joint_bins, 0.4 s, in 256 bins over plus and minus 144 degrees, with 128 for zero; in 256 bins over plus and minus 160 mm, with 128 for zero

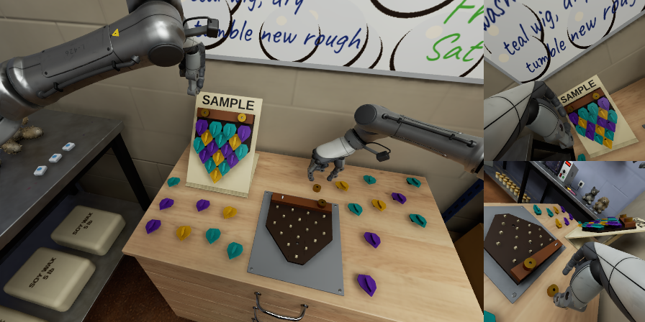R joints 64 52 -68 82 113 -61 -62, 671 -198 65, 0 0 -100, -7 100 0, 25, tips 14 22 134, 16 79 135, 7 47 80, -11 44 71. L joints 74 55 -48 119 61 -97 71, 654 162 362, 0 0 -100, -100 0 0, 5, tips 17 -35 122, 19 -66 124, 7 -47 80, -11 -44 71. Torso joints 729. Base. Camera 139 7 632, 72 7 -69, 9 -100 0

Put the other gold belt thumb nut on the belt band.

127 126 129 125 128 126 124 61 128 128 128 128 128 128 128 128 128 128 128 128 128 128 128 128 128 128 128 11 128 128 128 128 128 128 128 128 128 128 128 128 128 128 128 128
